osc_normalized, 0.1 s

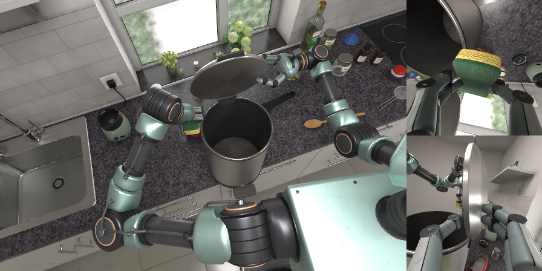R 555 85 443, -25 96 15, 94 20 27, 25, tips 0 -22 146, 12 20 147, -12 19 146. L 454 331 403, 36 -19 -92, 6 98 -18, 40, tips 0 30 146, 12 -28 147, -12 -28 147. Camera 32 281 1088, 46 2 -89, -14 -99 -9

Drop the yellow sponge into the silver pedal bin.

[0.000, 0.000, 0.000, 0.000, 0.000, 0.000, 0.84, 0.000, 0.000, 0.000, 0.000, 0.000, 0.000, 0.000, 0.000, 0.000, -0.032, -0.111, 0.015, -0.026, -0.028, -0.106, 0.60, 0.000, 0.000, 0.000, 0.000, -0.010, -0.001, 0.000, 0.000, 0.000]
